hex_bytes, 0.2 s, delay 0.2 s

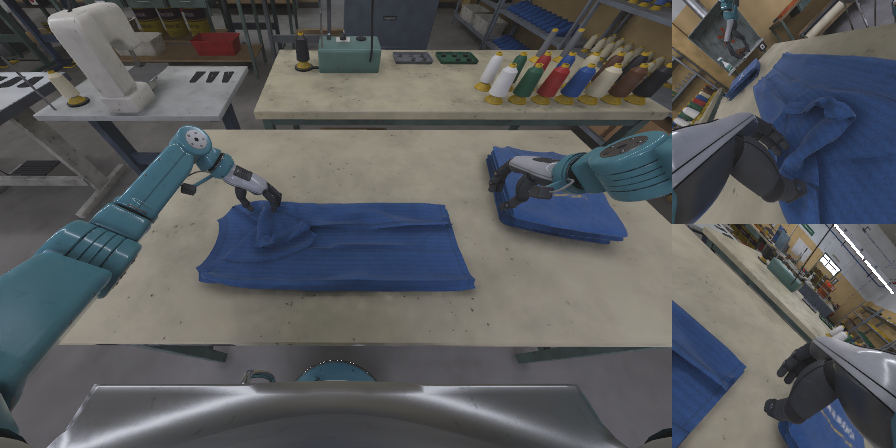R 375 379 351, 0 100 9, 0 -9 100, 36, tips 15 21 124, 21 72 125, 4 72 125. L -212 493 412, 2 100 0, -100 2 0, 50, tips 15 -15 125, 21 -80 126, 4 -80 125. Base. Head 0 54. Camera 531, 0 81 58, 100 0 0

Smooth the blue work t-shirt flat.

8008008008008008009FE8008008008008008008008008007EC7D684082C8017FF766800800800800800800800800800800800800800800
